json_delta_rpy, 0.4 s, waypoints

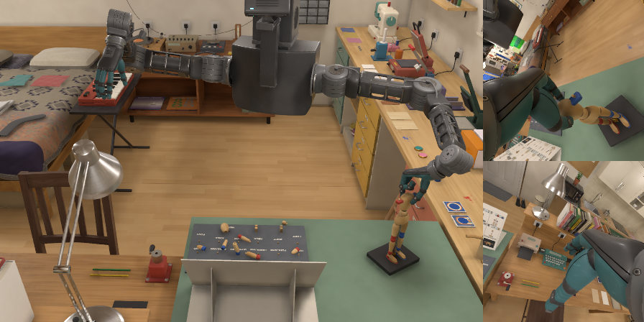R 478 -434 610, 0 0 -100, 100 0 0, 96, tips 15 -12 123, 21 106 124, 4 106 125, -13 107 122. L 362 556 283, 23 -21 -95, 70 71 1, 17, tips 15 -25 124, 15 -69 125, 7 -45 65, -10 -42 57. Base. Camera 1709 365 1186, -82 -24 -52, -28 96 0

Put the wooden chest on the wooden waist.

{"right": {"position": {"x": 0.1, "y": 0.0, "z": 0.1}, "thumb": {"thumb_x": 0.0, "thumb_y": 0.1, "thumb_z": 0.0}}, "left": {"position": {"x": -1.7, "y": -0.4, "z": -4.6}, "rotation": {"roll": 0.3, "pitch": 0.0, "yaw": -0.6}, "grip": 0.02, "thumb": {"thumb_x": 0.0, "thumb_y": -8.0, "thumb_z": -1.2}, "index": {"index_x": 1.0, "index_y": 8.2, "index_z": -1.6}, "middle": {"middle_x": 0.0, "middle_y": -0.1, "middle_z": 0.0}, "ring": {"ring_x": 0.1, "ring_y": 0.7, "ring_z": 0.7}}, "base": {"forward": -0.1, "left": 0.0, "turn_left": 0.0}}
